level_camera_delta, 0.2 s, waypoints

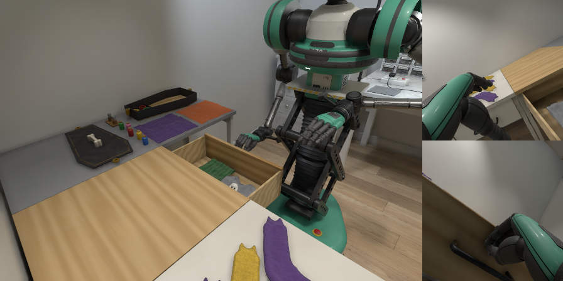R 120 635 967, -56 55 -62, -37 -84 -40, 0, tips 14 43 123, 22 51 125, 4 49 125, -13 51 122, -28 53 110. L 312 434 717, -53 82 -22, 60 55 58, 96, tips 15 12 123, 21 -104 125, 4 -106 125, -12 -107 122, -28 -104 102. Base. Camera 1330, -2 50 87, 100 5 0

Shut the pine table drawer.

R491500491499501501500t501500500i500499500m500500500r500500500l500500500 L500500500t500500500i500498500m500500501r500500500l500500500 B500500500
